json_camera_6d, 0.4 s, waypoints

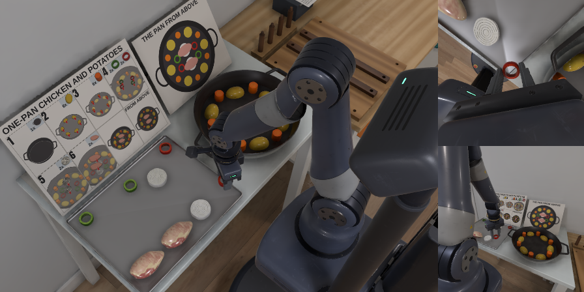R 15 89 1307, -2 56 83, -33 -79 52, 36. Base. Camera 2072, 1 -56 -83
{"arm": {"position": [0.015, 0.089, 1.307], "rotation": [-0.944, 0.264, -0.197, -0.329, -0.786, 0.524], "gripper": 0.036}, "base": [0.000, 0.000, 0.000]}

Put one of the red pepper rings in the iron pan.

{"arm": {"position": [0.051, -0.042, 1.374], "rotation": [-0.945, 0.263, -0.196, -0.328, -0.785, 0.526], "gripper": 0.033}, "base": [0.000, 0.000, 0.000]}
